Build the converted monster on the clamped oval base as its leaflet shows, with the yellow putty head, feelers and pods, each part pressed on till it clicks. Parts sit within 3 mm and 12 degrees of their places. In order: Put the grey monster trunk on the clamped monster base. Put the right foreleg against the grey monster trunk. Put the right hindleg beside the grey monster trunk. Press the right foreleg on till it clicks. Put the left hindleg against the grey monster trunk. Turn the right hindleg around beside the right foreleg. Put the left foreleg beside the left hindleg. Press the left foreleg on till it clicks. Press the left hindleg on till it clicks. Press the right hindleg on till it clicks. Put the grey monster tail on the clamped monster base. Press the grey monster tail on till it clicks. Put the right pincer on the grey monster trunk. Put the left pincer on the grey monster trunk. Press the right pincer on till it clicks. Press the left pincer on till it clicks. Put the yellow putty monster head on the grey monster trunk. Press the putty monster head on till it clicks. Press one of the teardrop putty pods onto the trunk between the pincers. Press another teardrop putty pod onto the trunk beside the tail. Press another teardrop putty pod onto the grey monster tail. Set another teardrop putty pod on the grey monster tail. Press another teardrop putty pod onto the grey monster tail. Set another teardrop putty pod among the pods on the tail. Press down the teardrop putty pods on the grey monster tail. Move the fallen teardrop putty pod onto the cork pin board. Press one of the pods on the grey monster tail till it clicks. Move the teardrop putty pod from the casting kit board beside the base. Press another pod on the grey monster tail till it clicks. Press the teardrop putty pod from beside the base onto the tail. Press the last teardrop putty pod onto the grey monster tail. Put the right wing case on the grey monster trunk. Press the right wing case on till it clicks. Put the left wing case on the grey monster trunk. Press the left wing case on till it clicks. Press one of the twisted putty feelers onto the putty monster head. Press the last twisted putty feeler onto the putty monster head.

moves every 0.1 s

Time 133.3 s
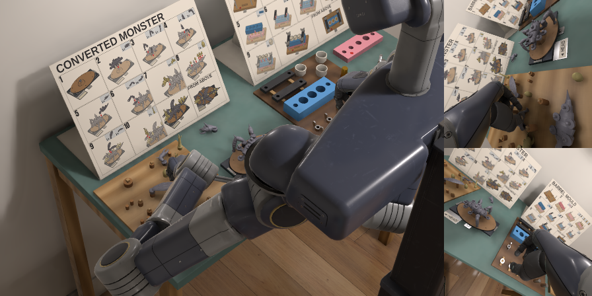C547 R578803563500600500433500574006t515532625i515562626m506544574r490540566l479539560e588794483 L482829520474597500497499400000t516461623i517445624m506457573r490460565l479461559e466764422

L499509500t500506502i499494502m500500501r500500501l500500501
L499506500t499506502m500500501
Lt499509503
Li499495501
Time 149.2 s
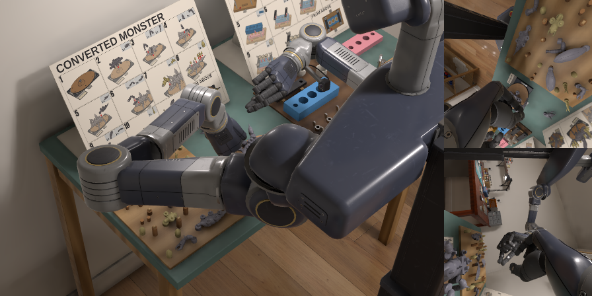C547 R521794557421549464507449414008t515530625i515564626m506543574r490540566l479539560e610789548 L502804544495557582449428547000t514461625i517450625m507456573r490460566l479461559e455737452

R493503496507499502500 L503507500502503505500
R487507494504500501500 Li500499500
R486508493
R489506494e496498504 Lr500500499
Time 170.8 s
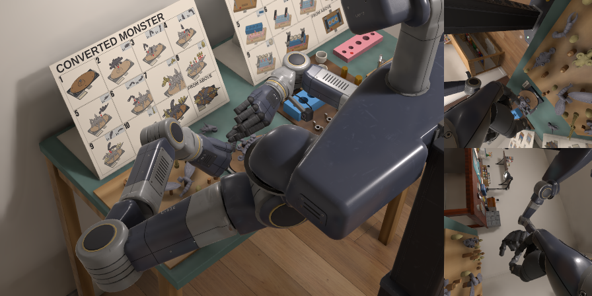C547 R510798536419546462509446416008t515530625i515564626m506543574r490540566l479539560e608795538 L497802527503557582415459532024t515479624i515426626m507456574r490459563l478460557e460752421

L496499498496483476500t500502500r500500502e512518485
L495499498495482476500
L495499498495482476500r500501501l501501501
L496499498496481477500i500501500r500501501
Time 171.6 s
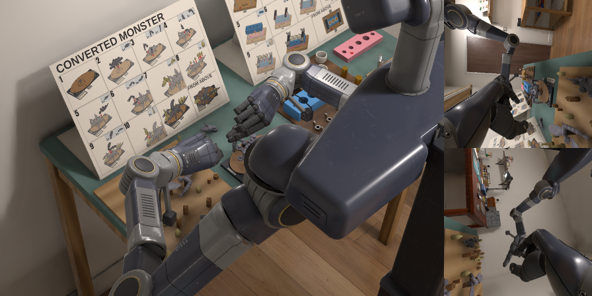C547 R510798536420546462509446416008t515530625i515564626m506543574r490540566l479539560e608794537 L492802525503565576407529479026t515481624i515426626m507456574r490460566l478461560e474767408

L496499498496480478500
L496499498496480478500t500499500e518510486
L496499498496480479500e516507486
L495499499496479479500e516506487
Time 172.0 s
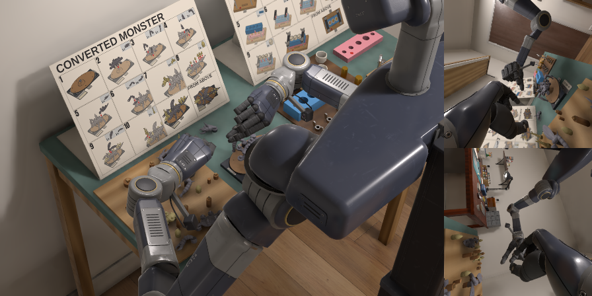C547 R510798536420546462509446416008t515530625i515564626m506543574r490540566l479539560e608794538 L491802524503569572428552454025t515480624i515426626m507456574r490460566l478461560e482771401

L495499499496478479500e515505487
L496499498496479479500e513502488
L496499498496479480500
L496499498496478480500
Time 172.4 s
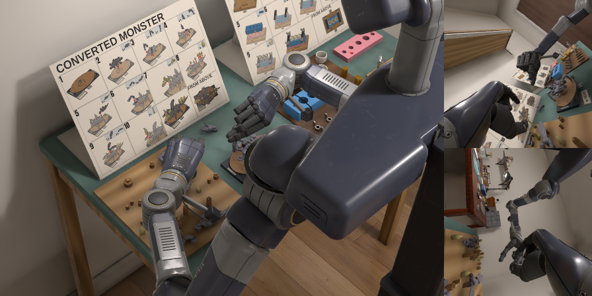C547 R510797536419546462509446416008t515530625i515564626m506543574r490540566l479539560e608795538 L488802524503573568471566431024t515480624i515426626m507456574r490460566l478461560e487772396

L496499498496477481500
L496499498496477481500
L495499498496477481500
L495499499496477481500e485489504
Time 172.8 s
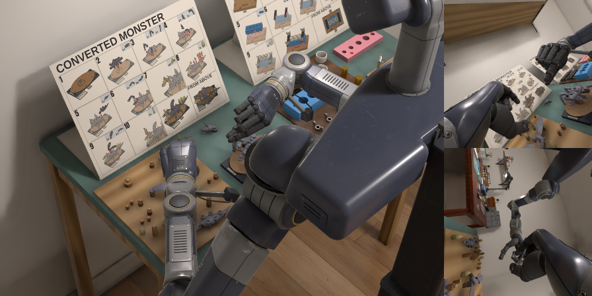C547 R510797536419546462509446416008t515530625i515564626m506543574r490540566l479539560e608795538 L485802523502576565517564425024t515480624i515426626m507456574r490460566l478461560e485768393

L495499499496477482500e488495507
L496500498496476482500e492501510
L496500498496475482500e496508513
L496503498496476483500
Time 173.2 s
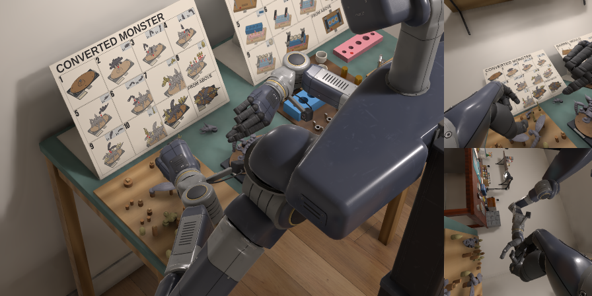C547 R510797536420546462509446416008t515530625i515564626m506543574r490540566l479539560e608794538 L483802522502579561559549436024t515480624i515426626m507456574r490460566l478461560e482768397

L496517498496479486500
L497531499497484489500
L499538500499491494500
L500538501
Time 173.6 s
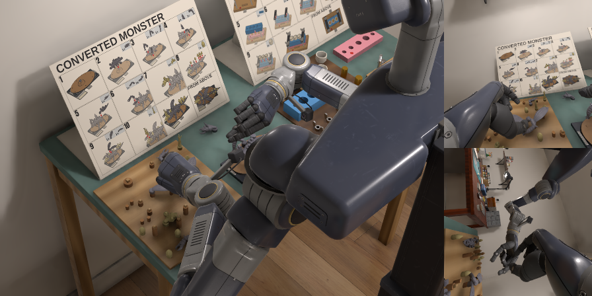C547 R510798536420546462509446416008t515530625i515564626m506543574r490540566l479539560e608795538 L482813522501581559580534451024t515480624i515426626m507456574r490460566l478461560e488777401

L500530503500499500500e503508507
L501519505e498505510
L501508504
hold
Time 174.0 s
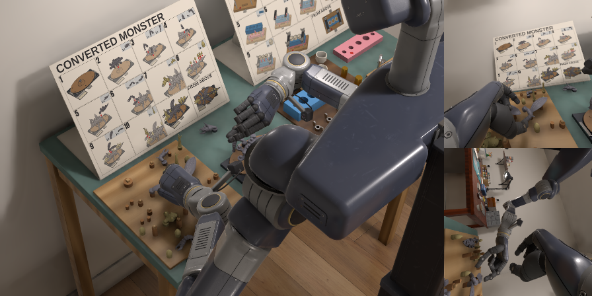C547 R510798536420546462509446416008t515530625i515564626m506543574r490540566l479539560e608795538 L482823524501581559580534451024t515480624i515426626m507456574r490460566l478461560e490780404

hold
hold
L501500500
hold
L501504503499501500500
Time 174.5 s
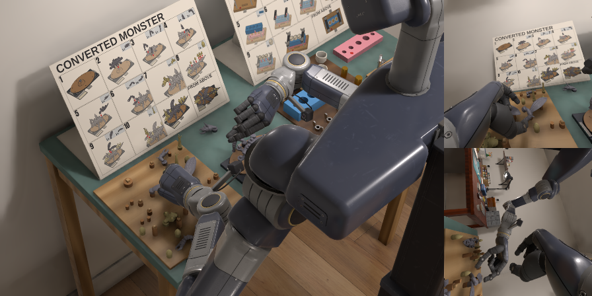C547 R510798536419546462509446416008t515530625i515564626m506543574r490540566l479539560e608795538 L482823524501581558580534451024t515480624i515426626m507456574r490460566l478461560e490780404

L500508505499502500500
L500510506500502500500
L501509506
L501507505
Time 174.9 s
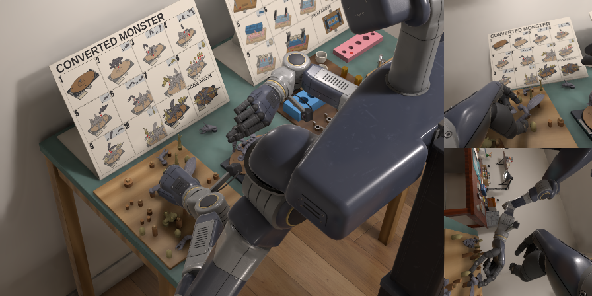C547 R510798536420546462509446416008t515530625i515564626m506543574r490540566l479539560e608795538 L482827527502581558579534449024t515480624i515426626m507456574r490460566l478461560e490782407

L501505504
hold
hold
hold
Rt500501500i500499500 Lt500496500i500506500
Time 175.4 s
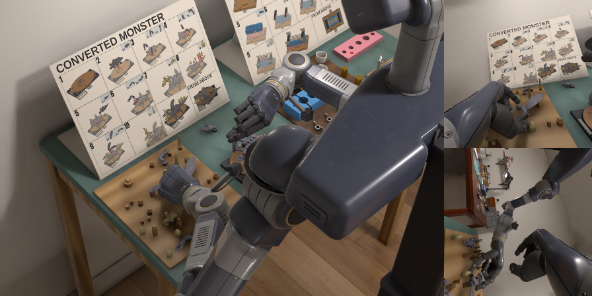C547 R510798536419546462509446416008t515530625i515564626m506543574r490540566l479539560e608795538 L482828528502581558579534449024t515480624i515426626m507456574r490460566l478461560e490783408

hold
Lt500496500i500506500
Lt500499500i500503499
Lt500497500i500504499m500500498r500500498l501500498
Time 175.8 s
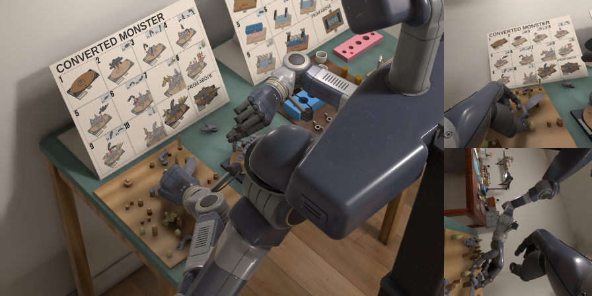C547 R510798536419546462509446416007t515531625i515563626m506543574r490540566l479539560e608795538 L482828528502581558579534449021t515478624i515430626m507456574r490460566l478461560e490783408

Lt500496500i500505499m500500497r500500497
Lt500495499m500500497l500500497
Lm500500497r500500497
L501498499
